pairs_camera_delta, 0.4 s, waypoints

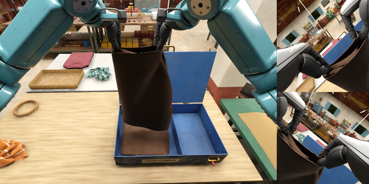R 66 -153 464, -21 60 77, -17 -80 58, 0, tips 15 37 125, 22 50 125, 6 51 126. L -72 -156 462, 10 59 80, -13 81 -58, 0, tips 16 -36 124, 21 -49 125, 3 -47 122. Base. Head 0 42. Camera 814, 0 -74 -67

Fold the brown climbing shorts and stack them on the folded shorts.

R: position x=+0 y=-1 z=-1 rotation rx=+0.1 ry=+0.2 rz=+0.0 thumb thumb_x=+7 thumb_y=+45 thumb_z=-26 index index_x=-4 index_y=-29 index_z=-17 middle middle_x=-1 middle_y=-14 middle_z=-8 | L: position x=-2 y=+0 z=-1 rotation rx=-0.1 ry=+0.3 rz=+0.0 thumb thumb_x=+5 thumb_y=-42 thumb_z=-23 index index_x=-4 index_y=+29 index_z=-17 middle middle_x=+3 middle_y=+8 middle_z=-4 | base forward=+4 left=-13 turn_left=+0.6 | head pan=+0.0 tilt=+0.2
